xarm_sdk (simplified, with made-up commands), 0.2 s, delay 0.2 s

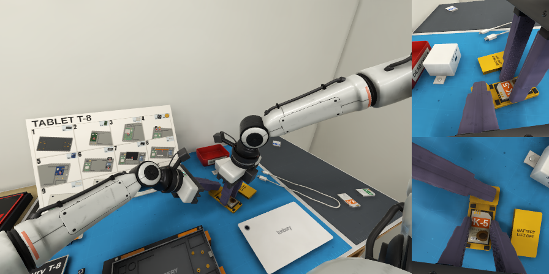R 387 -351 22, 21 1 -98, 7 -100 0, 34. L 442 -345 32, -8 -83 -55, -99 10 0, 0. Base. Camera 140 -57 431, 69 -56 -45, -63 -78 0
right.set_servo_cartesian([386.5, -350.5, 22.1, 179.7, -12.1, 4.1])
right.set_gripper_position(224)
left.set_servo_cartesian([442.3, -345.1, 32.1, -179.9, -56.4, -95.9])
left.set_gripper_position(0)
base.move(0.0, 0.0, 0.0)

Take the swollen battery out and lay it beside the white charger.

right.set_servo_cartesian([387.4, -351.4, 21.1, 180.0, -11.9, 4.1])
right.set_gripper_position(191)
left.set_servo_cartesian([441.9, -343.6, 22.3, -180.1, -55.1, -95.9])
base.move(-0.2, 0.0, 0.0)
